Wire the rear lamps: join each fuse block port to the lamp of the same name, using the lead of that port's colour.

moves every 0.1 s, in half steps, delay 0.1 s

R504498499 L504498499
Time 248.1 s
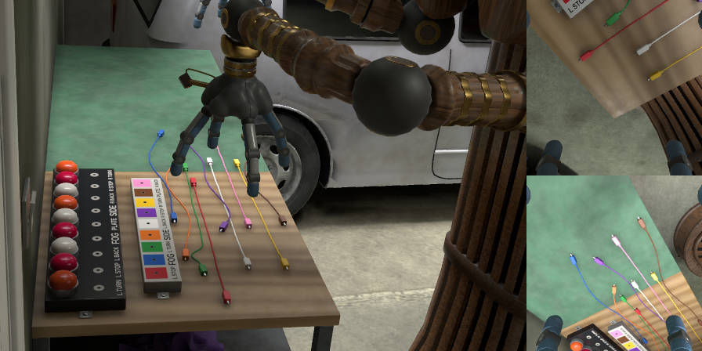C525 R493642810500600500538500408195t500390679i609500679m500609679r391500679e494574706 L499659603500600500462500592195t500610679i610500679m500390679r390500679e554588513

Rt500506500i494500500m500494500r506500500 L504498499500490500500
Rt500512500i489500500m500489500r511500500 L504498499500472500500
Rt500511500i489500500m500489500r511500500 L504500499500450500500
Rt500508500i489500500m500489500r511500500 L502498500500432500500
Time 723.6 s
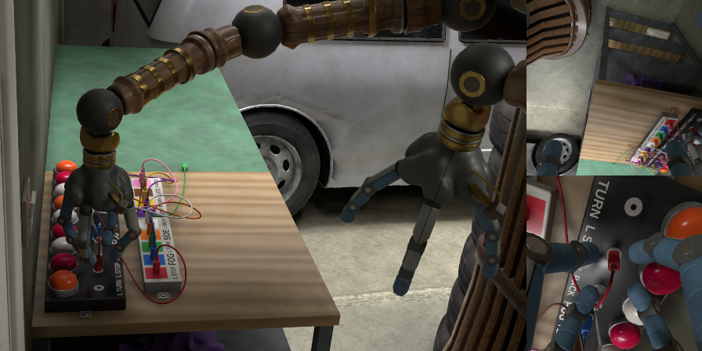C525 R439703589500600500403500523048t500466679i534500679m500534679r462500679e507609666 L571643511491598519465515407195t500610679i610500679m500390679r390500679e670571451

R501480504496480499500
R501460506493472496500
R502444510492466494500
R504432518494464493500e495470514
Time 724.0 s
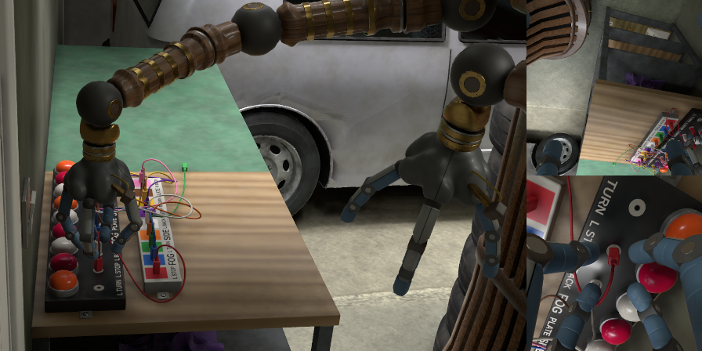C525 R438697589502600496400502506048t500466679i534500679m500534679r466500679e506607669 L571643511491598519465515407195t500610679i610500679m500390679r390500679e670571451

R508430527494464491500e494470520
R511436545494464491500e493474532
R516448558494464491500e497482546
R517458570496466491500e500486551
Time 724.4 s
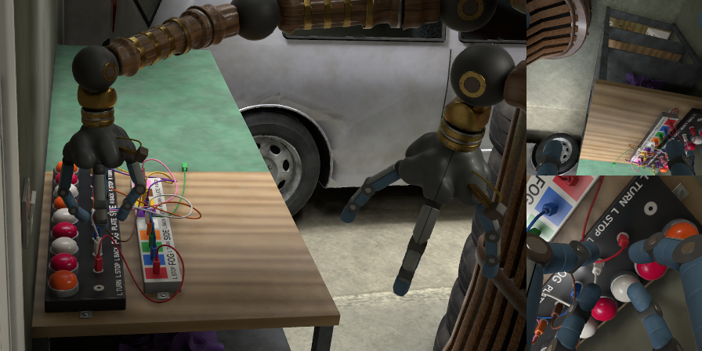C525 R440685595508599494402507482048t500466679i534500679m500534679r466500679e505602676 L571643511491598519465515407195t500610679i610500679m500390679r390500679e670571451

R520470575495466489500e501494549
R523476577497464488500e502498543
R521480577498464490500e504498542
R523484577498464490500e503498538
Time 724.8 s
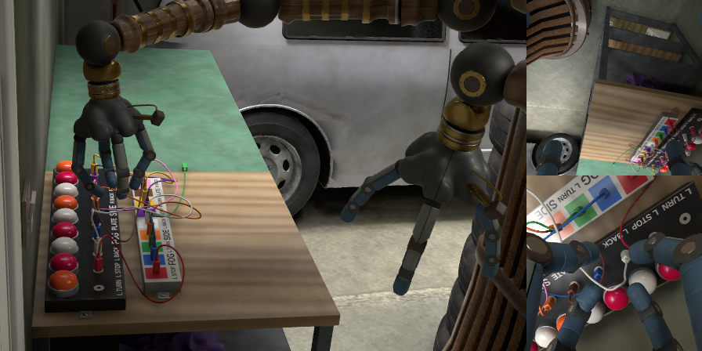C525 R445677612517598494413512453048t500466679i534500679m500534679r466500679e506599693 L571643512491598519465515407195t500610679i610500679m500390679r390500679e670571451

R521488579499464488500e506498534
R521490579501464487500e507498529
R521490579502464489500e505494528
R523492577502464489500e507494529
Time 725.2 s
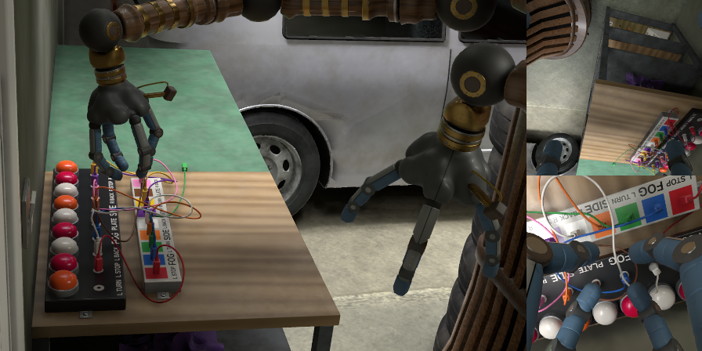C525 R450674629526597499430518431048t500466679i534500679m500534679r466500679e508598703 L571643512491598519465515407195t500610679i610500679m500390679r390500679e670571451

R521494577502464489500e506496525
R521496577502464489500e506498523
R523496577504464489500e508496525
R523496579504464491500e506494525
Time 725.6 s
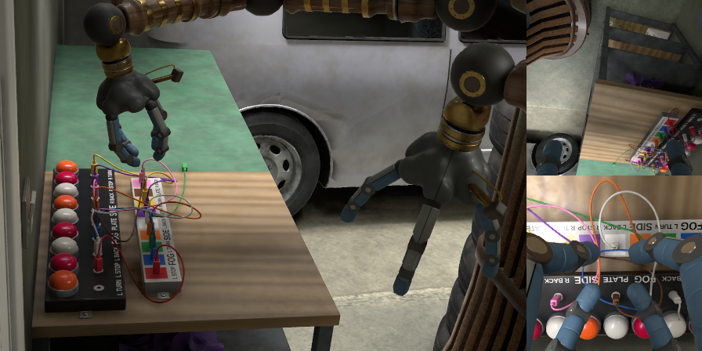C525 R454673646532594507453522414048t500466679i534500679m500534679r466500679e510597711 L571643512491598519465515407195t500610679i610500679m500390679r390500679e670571451

R523496577504464491500e506478525
R523498579506466490500e506460523
R523500577506466492500e506466523
R522500575506464492500e508462523
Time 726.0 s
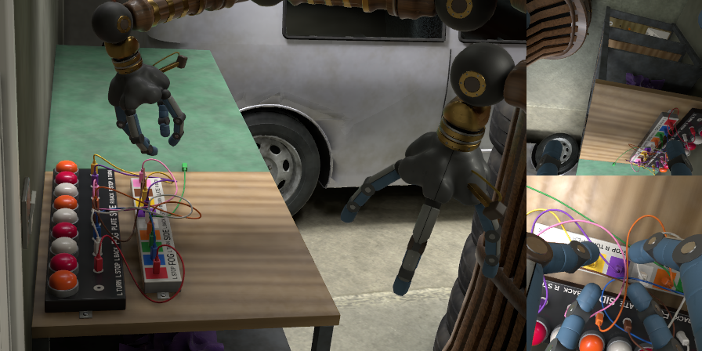C525 R459673663535592519480528406048t500466679i534500679m500534679r466500679e512590719 L571643512491598519465515407195t500610679i610500679m500390679r390500679e670571451

R523502577506464492500e508466525
R521502577506464492500e510476524
R523508579508464492500e513488528
R524510576509464494500e516488531
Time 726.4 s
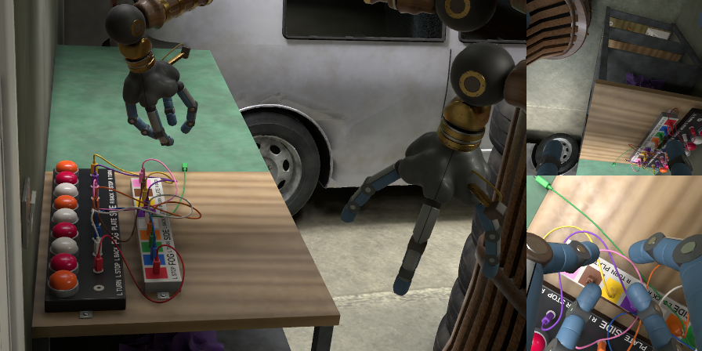C525 R464674680532589533508532406048t500466679i534500679m500534679r466500679e516584726 L571643512491598519465515407195t500610679i610500679m500390679r390500679e670571451

R524510574509464494500e515486529
R524516574509464494500e518488531
R524522573509464496500
R523530569509466496500
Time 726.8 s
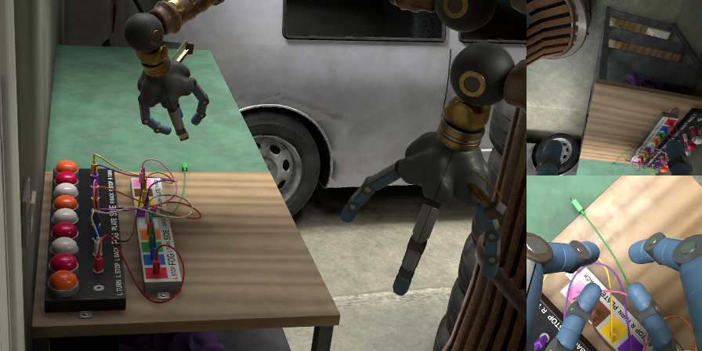C525 R468677696525585547535537414048t500466679i534500679m500534679r466500679e520581735 L571643512491598519465515407195t500610679i610500679m500390679r390500679e670571451

R519540563509466496500
R516556552510464498500
R515566537510464500500e504518507
R511570522508464500500e498528500
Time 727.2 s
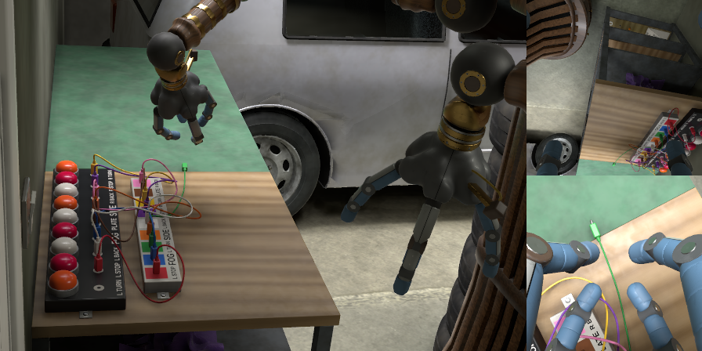C525 R472687709513581558557541429048t500466679i534500679m500534679r466500679e523583739 L571643512491598519465515407195t500610679i610500679m500390679r390500679e670571451

R509570510508464500500e497542495
R507564504510464500500
R505550503509466502500
R506534501507474502500
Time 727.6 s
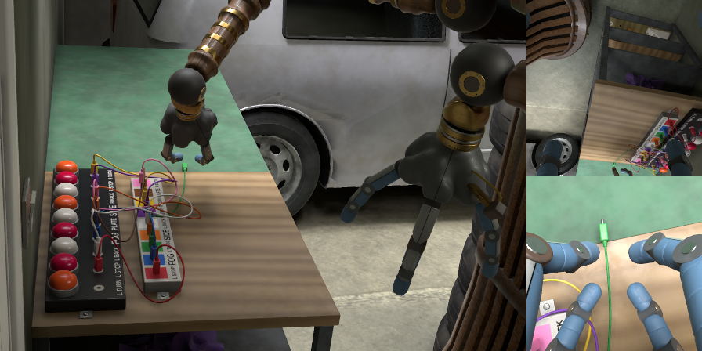C525 R472702712497576565574545450048t500466679i534500679m500534679r466500679e523590738 L571643512491598519465515407195t500610679i610500679m500390679r390500679e670571451

R504518501504482501500
R502508500
hold
hold
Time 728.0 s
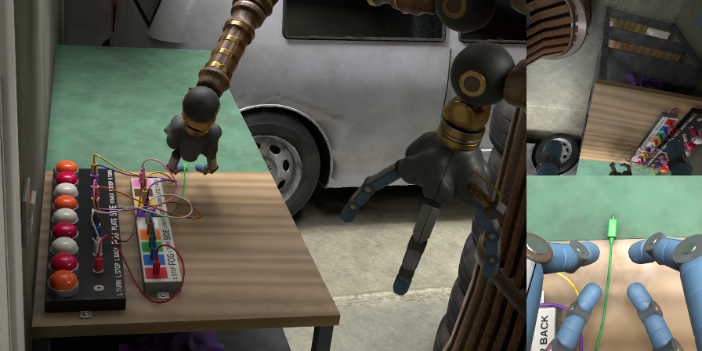C525 R473706712490574566579547460048t500466679i534500679m500534679r466500679e522591738 L571643512491598519465515407195t500610679i610500679m500390679r390500679e670571451

hold
hold
R496510534494502501500t500503500i497500500m500497500r503500500
R489522566488506501500t500505500i495500500m500495500r505500500
R487528581485508499500t500505500i495500500m500495500r505500500
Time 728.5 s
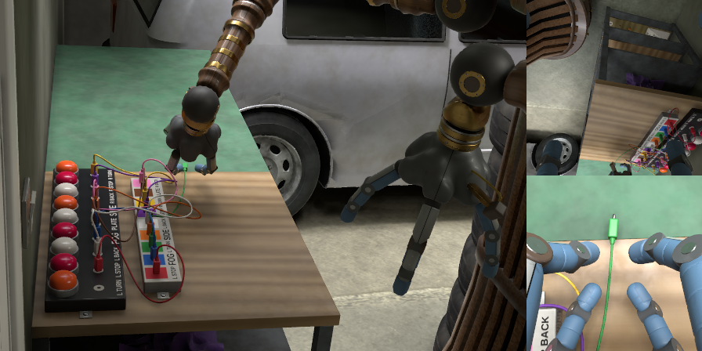C525 R472707716490576564578546458045t500468679i533500679m500533679r467500679e526592743 L571643511491598519465515407195t500610679i610500679m500390679r390500679e670571451

R487530575485506499500t500505500i494500500m500495500r506500500e533508542
R491532556t500505500i494500500m500495500r506500500
R495528532t500505500i494500500m500495500r506500500
R499520513t500505500i494500500m500495500r506500500
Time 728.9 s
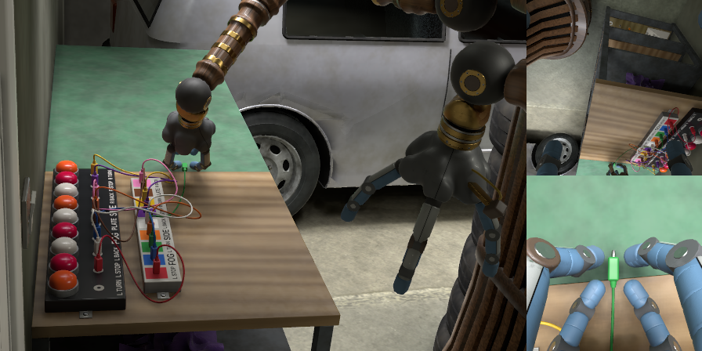C525 R469715730493581558577541451033t500474679i526500679m500527679r474500679e531594749 L571642512491598519465515407195t500610679i610500679m500390679r390500679e670571451

R501510504t500505500i494500500m500494500r506500500
R502506500t500505500i494500500m500494500r506500500
Rt500505500i494500500m499499500r501500500
R502502501t500505500i494500500
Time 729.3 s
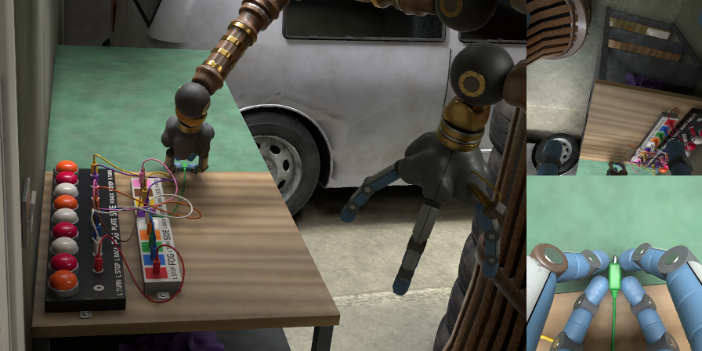C525 R469717731493581559577542452020t500481679i519500680m502521679r480499679e531595749 L571643512491598519465515407195t500610679i610500679m500390679r390500679e670571451

Rt500505499i493500499
Rt500505500i493500499
Rt500505500i493500499
Rt500505500i494500500
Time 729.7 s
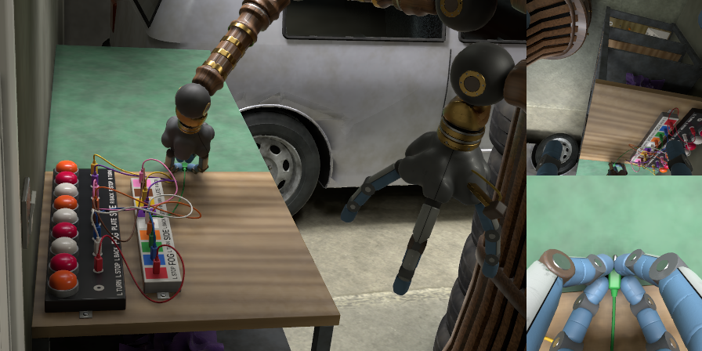C525 R469717731493581559577542452015t500487679i512500679m501521679r480499679e531596749 L571643512491598519465515407195t500610679i610500679m500390679r390500679e670571451

Rt500506500i499500499
Rt500502500i504500499m499495501r505501500
R502494500496506499500t500494499i507499498m499496500r504501500
R501482498491516498500t500491500m498495500r504502499
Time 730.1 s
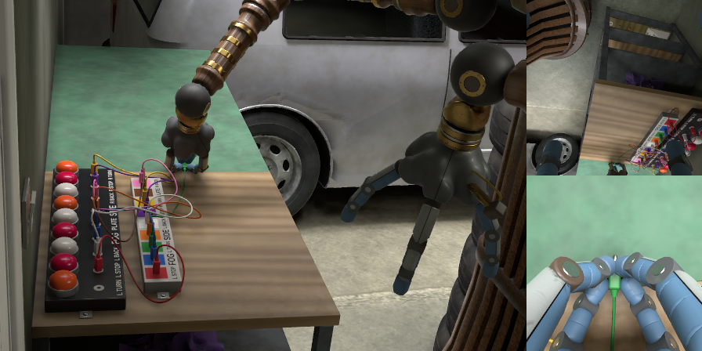C525 R469717731493581558577542451011t500489680i513501679m502520680r480498680e531595749 L571643512491598519465515407195t500610679i610500679m500390679r390500679e670571451

R504458491487524499500t500494499i504499500
R508434482484530500500m497495498r504503498
R517418467482532502500e512460518
R525412451482534502500m497495497r504503498
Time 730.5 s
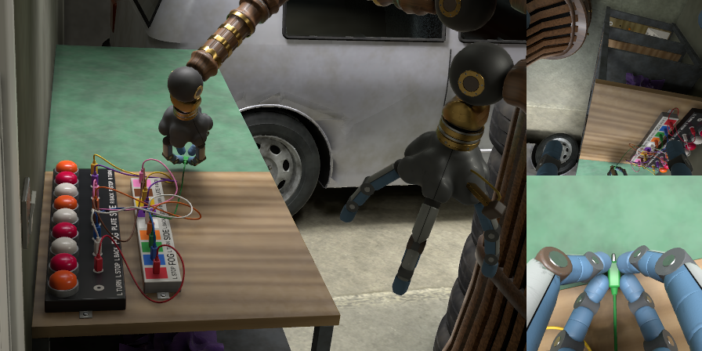C525 R470707727504587550566536433017t500482679i518500679m502519680r481498680e534590753 L570643512491598519465515407195t500610679i610500679m500390679r390500679e670571451

R534418436482534502500m496495497
R538428427482534502500m496495497r505504497
R541438420484534504500m496495497e505486505
R544446416484534504500r505505497e500490500
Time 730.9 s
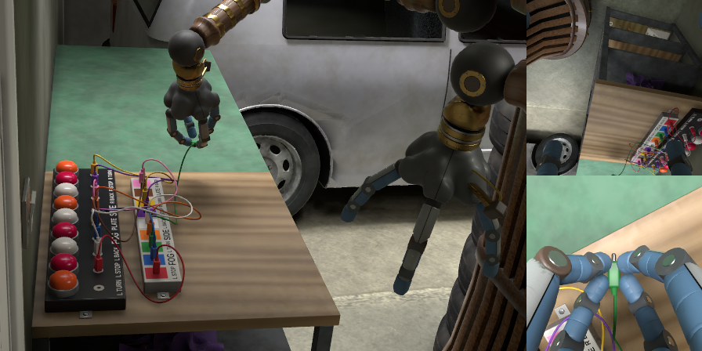C525 R477690712512593536545527415017t500482679i518500679m502519680r481498680e537584756 L571643512491598519465515407195t500610679i610500679m500390679r390500679e670571451

R545454411483534506500m495495497e502498501 Le494496499
R544460409483534506500m495494497r506505497e503504503
R546464407483534508500r506505497e497508497
R543464403484534510500m495494496r506506497e495508495 Le494496499
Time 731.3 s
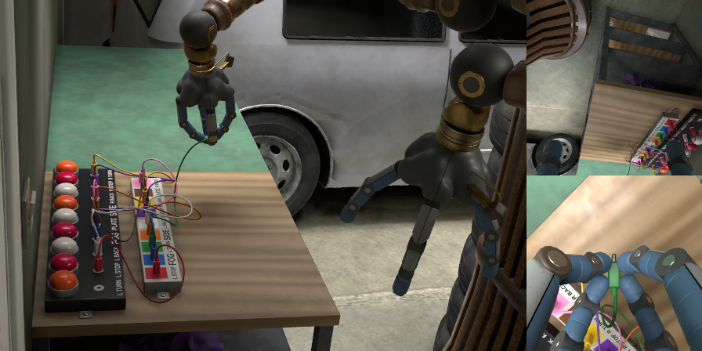C525 R486681692513597522521519404017t500482679i518500679m501519679r481499679e538584757 L571642512491598519465515407195t500610679i610500679m500390679r390500679e670570451

R540472400484532510500m494493496e489514488
R537474398486532510500r507506497e484514485 Le495510497
R535476399486534512500e478512477
R531480396487534513500e475516473
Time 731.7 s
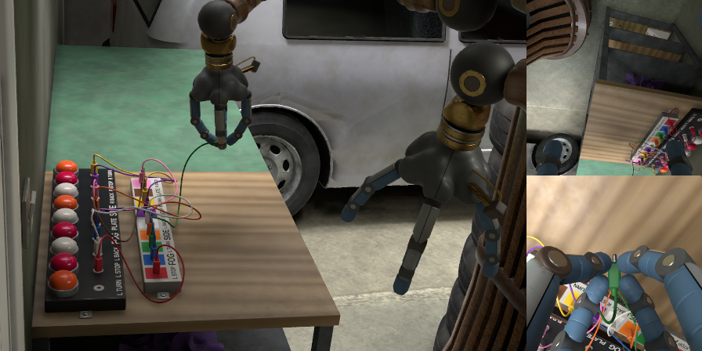C525 R494675670509599509495510401017t500482679i518500679m501519679r481499679e535586754 L571642512491598519465515407195t500610679i610500679m500390679r390500679e670571451

R526482395487532513500m494492496r508506496e469514466
R522482394489532513500e460512452
R516486393489532515500r508507496e455512443
R509488393490534517500m493491496
